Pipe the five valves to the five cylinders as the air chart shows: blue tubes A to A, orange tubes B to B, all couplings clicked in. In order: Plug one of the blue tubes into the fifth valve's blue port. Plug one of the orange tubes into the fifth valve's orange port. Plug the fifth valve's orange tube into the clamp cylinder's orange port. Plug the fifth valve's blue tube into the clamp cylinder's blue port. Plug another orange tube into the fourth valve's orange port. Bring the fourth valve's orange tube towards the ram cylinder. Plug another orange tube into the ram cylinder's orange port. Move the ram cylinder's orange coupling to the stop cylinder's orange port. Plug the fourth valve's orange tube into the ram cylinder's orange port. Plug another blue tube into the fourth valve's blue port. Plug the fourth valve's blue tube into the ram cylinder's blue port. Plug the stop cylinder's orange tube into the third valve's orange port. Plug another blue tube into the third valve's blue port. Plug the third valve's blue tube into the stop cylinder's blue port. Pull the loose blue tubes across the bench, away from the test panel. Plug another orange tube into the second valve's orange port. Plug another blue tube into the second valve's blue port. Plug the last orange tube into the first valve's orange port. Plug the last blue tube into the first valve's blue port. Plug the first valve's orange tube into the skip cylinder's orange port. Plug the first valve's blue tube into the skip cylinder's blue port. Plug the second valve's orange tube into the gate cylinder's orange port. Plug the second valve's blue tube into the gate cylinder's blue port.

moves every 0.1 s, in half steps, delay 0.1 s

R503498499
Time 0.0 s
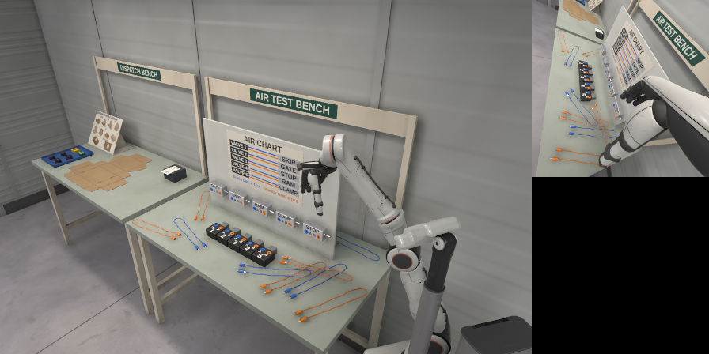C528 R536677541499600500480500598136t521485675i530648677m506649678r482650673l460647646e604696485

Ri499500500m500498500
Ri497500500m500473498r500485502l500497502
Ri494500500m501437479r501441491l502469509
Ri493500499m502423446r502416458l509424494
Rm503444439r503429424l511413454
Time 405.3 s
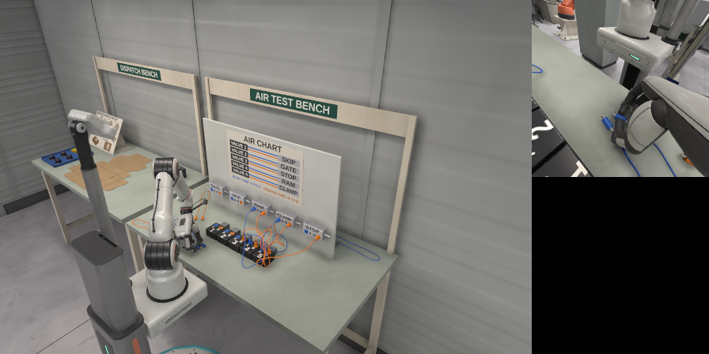C528 R403803633535593488465501406000t524550654i527580657m509562594r486558584l470558576e388672602

Rt501505498i500495497m500501497l500501497
Ri500495498m500502498r499502498
Rm500502498
Rt501506498i501494497m500501499r500502499l500500499
Rt501507498i501493497r500502499
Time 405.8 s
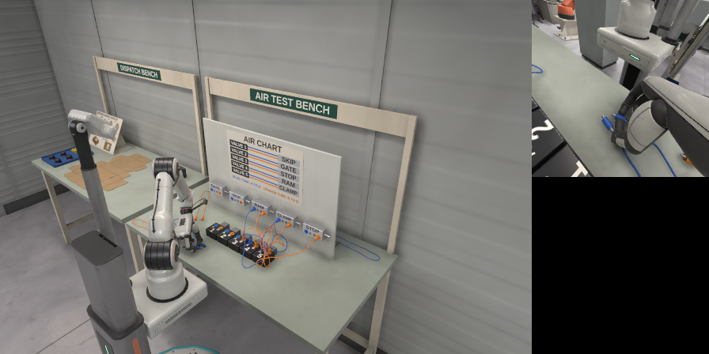C528 R403803633535593488465501406001t524550654i526580657m509564590r486559580l469559573e388672602

Rt501508497i502492496
R501498497t502513495i503487494m500500501r500501500l501500501
R501492497t503519491i504481489r500500501
R502484499t503519491r499500500
R500476500t503515494i502486492m500500498r499501498l500501499
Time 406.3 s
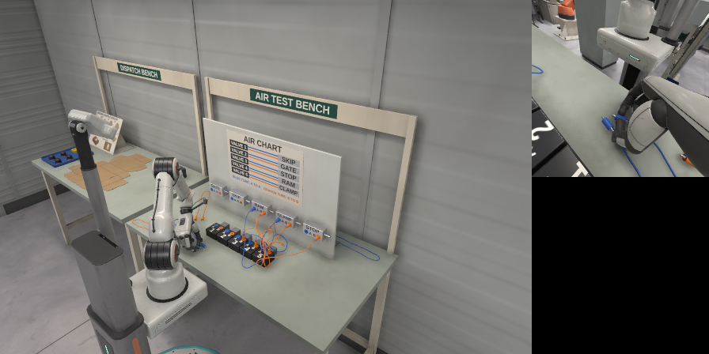C528 R403802633535593488465501406000t523551654i526579657m509564590r486561580l469559573e388671601

R499468498t502510496i502490495m500501497l500501498
R501458497i502491495m500500498l500500499
R501458497
R501466497t503512495i502488494m500500501
R501476497t503514494i502486492m500500501r500500501l501500501
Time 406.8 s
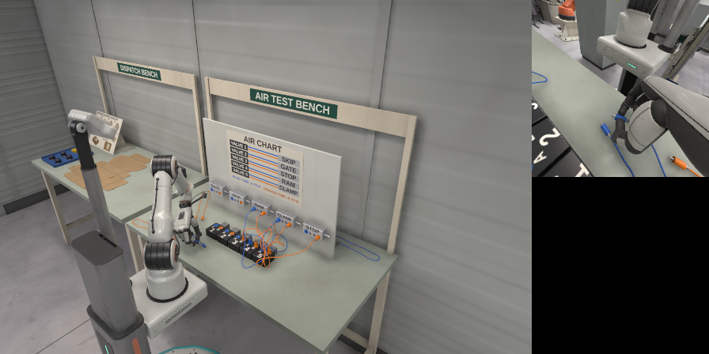C528 R403793633535593488466501406000t523551654i526579657m509564588r485562578l468560571e388667597

R502486499t503513494
Rt502510496i502490495r500500499l501500500
Rr500500499
hold
R501498497
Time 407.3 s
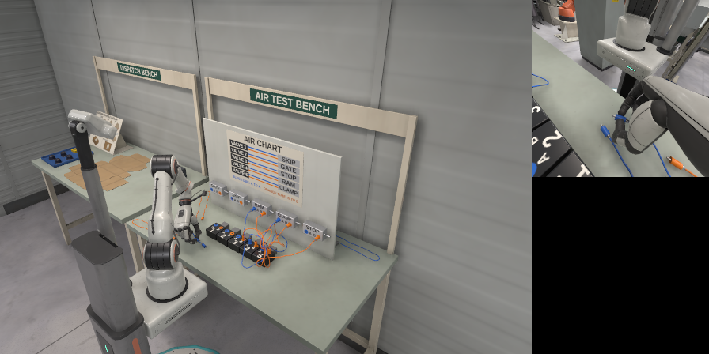C528 R403791633535593488465501406000t523551654i526579657m509564588r485561579l468560572e388666595

hold
hold
R502480496500502500500
R504458495503502501500
R506434494507506503500
R509418492509508503500
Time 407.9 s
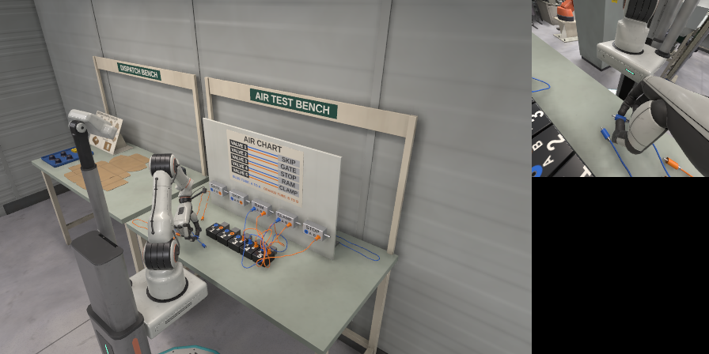C528 R403785632535593489464502407000t523551654i526579657m509564588r485561579l468560571e388663593

R515400490511510502500t503512495i503488493l501500501
R516394487514512503500t503514494i503486492
R516396487515514505500t503516493i503484491
R517396486515516505500t503518491i502482489
R519394485515516505500t504520490i502481488
